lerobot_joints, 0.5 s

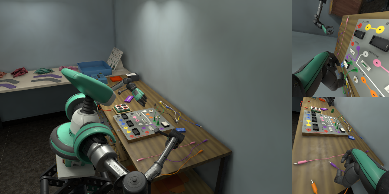R joints 76 76 -54 114 109 -67 -12, 474 -216 893, -19 16 -97, 65 76 0, 13, tips 17 27 106, 17 67 107, 6 43 74, -10 40 66, -21 39 60. L joints 54 62 -15 110 100 -79 -76, 539 244 966, 58 -8 -81, 15 99 1, 13, tips 17 -27 106, 17 -67 108, 6 -43 74, -10 -41 66, -21 -40 59. Torso joints 148. Base. Camera -35 -1048 1667, 38 83 -41, 91 -41 0
{"right_j1.pos": 75.5, "right_j2.pos": 76.1, "right_j3.pos": -53.8, "right_j4.pos": 113.6, "right_j5.pos": 108.9, "right_j6.pos": -66.6, "right_j7.pos": -12.4, "right_grip.pos": 13, "right_thumb_x.pos": 17.5, "right_thumb_y.pos": 27.4, "right_thumb_z.pos": 106.3, "right_index_x.pos": 17.3, "right_index_y.pos": 67.0, "right_index_z.pos": 107.3, "right_middle_x.pos": 6.3, "right_middle_y.pos": 43.0, "right_middle_z.pos": 74.4, "right_ring_x.pos": -9.6, "right_ring_y.pos": 40.4, "right_ring_z.pos": 66.2, "right_little_x.pos": -21.0, "right_little_y.pos": 38.8, "right_little_z.pos": 59.6, "left_j1.pos": 54.3, "left_j2.pos": 61.7, "left_j3.pos": -14.5, "left_j4.pos": 110.3, "left_j5.pos": 100.2, "left_j6.pos": -78.7, "left_j7.pos": -76.4, "left_grip.pos": 13, "left_thumb_x.pos": 16.7, "left_thumb_y.pos": -27.3, "left_thumb_z.pos": 106.3, "left_index_x.pos": 17.2, "left_index_y.pos": -66.9, "left_index_z.pos": 108.0, "left_middle_x.pos": 6.4, "left_middle_y.pos": -43.1, "left_middle_z.pos": 74.0, "left_ring_x.pos": -9.8, "left_ring_y.pos": -40.8, "left_ring_z.pos": 65.6, "left_little_x.pos": -21.4, "left_little_y.pos": -39.6, "left_little_z.pos": 58.6, "t1.pos": 147.7, "forward.pos": 0.0, "left.pos": 0.0, "turn_left.pos": 0.0}

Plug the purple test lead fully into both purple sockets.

{"right_j1.pos": 69.1, "right_j2.pos": 73.3, "right_j3.pos": -57.4, "right_j4.pos": 110.0, "right_j5.pos": 110.1, "right_j6.pos": -56.3, "right_j7.pos": -3.9, "right_grip.pos": 14, "right_thumb_x.pos": 17.9, "right_thumb_y.pos": 26.7, "right_thumb_z.pos": 106.5, "right_index_x.pos": 17.0, "right_index_y.pos": 67.0, "right_index_z.pos": 107.3, "right_middle_x.pos": 6.3, "right_middle_y.pos": 43.1, "right_middle_z.pos": 74.6, "right_ring_x.pos": -9.6, "right_ring_y.pos": 40.4, "right_ring_z.pos": 66.2, "right_little_x.pos": -20.8, "right_little_y.pos": 38.8, "right_little_z.pos": 59.6, "left_j1.pos": 27.8, "left_j2.pos": 76.2, "left_j3.pos": 17.0, "left_j4.pos": 122.1, "left_j5.pos": 110.3, "left_j6.pos": -82.0, "left_j7.pos": -57.4, "left_grip.pos": 14, "left_thumb_x.pos": 16.1, "left_thumb_y.pos": -27.3, "left_thumb_z.pos": 105.5, "left_index_x.pos": 17.2, "left_index_y.pos": -67.1, "left_index_z.pos": 107.6, "left_middle_x.pos": 6.3, "left_middle_y.pos": -43.2, "left_middle_z.pos": 73.6, "left_ring_x.pos": -9.8, "left_ring_y.pos": -39.9, "left_ring_z.pos": 65.6, "left_little_x.pos": -21.2, "left_little_y.pos": -38.6, "left_little_z.pos": 59.9, "t1.pos": 148.6, "forward.pos": 0.1, "left.pos": 0.0, "turn_left.pos": 0.0}
